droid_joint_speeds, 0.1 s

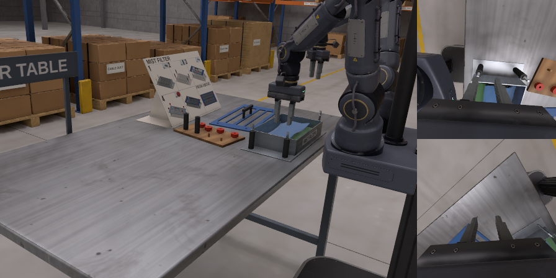R joints 17 10 -7 98 -19 65 -72, 389 -413 192, 0 0 -100, -82 57 0, 38. L joints -1 5 9 133 -27 50 -61, 295 201 132, 0 0 -100, 100 0 0, 34. Torso joints 540. Base. Camera -144 1409 491, 49 -81 -33, -85 -53 5

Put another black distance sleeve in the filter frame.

[0.00, 0.00, 0.00, 0.00, 0.00, 0.00, 0.00, 0.66, 0.02, 0.26, -0.02, -0.42, 0.00, 0.14, -0.11, 0.69, 0.000, 0.000, 0.000, 0.00]
